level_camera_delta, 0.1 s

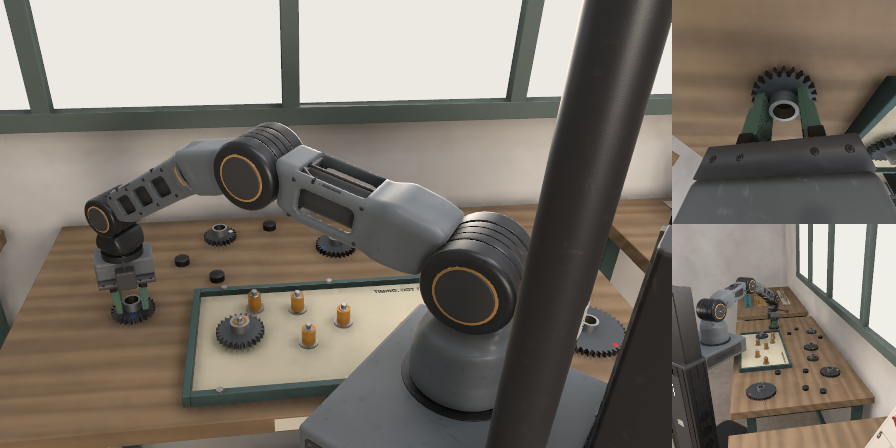R -359 684 872, 0 100 0, 95 0 32, 33. Base. Camera 710, 1 51 86, 100 -2 0

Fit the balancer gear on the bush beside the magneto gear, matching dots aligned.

R500500500500500500467 B500500500
